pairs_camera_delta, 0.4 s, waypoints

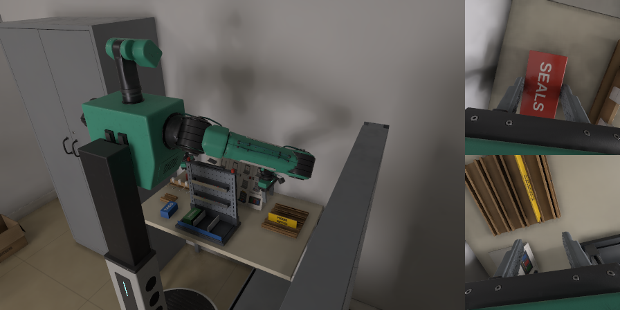R 187 218 1607, 8 86 50, -59 45 -67, 59. L -269 124 2103, 34 80 49, -37 60 -71, 55. Base. Camera 1149, -4 -88 -48

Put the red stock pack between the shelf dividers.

L: position x=-1 y=-14 z=-9 rotation rx=+0.0 ry=+0.0 rz=-0.1 grip=-2 | base forward=+0 left=+0 turn_left=+0.0
